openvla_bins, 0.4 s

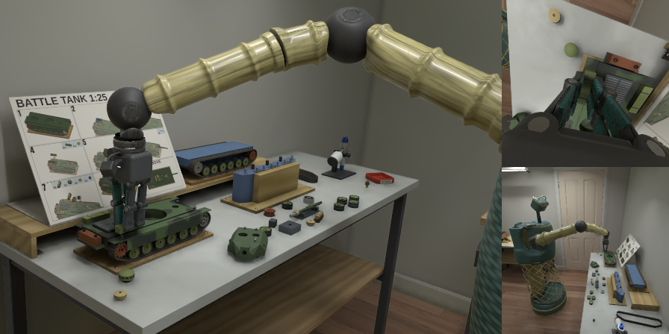R -255 107 1060, -7 96 27, -79 -22 57, 17. Camera 512, 7 -96 -26

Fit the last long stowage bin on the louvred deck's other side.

128 129 129 128 128 128 32
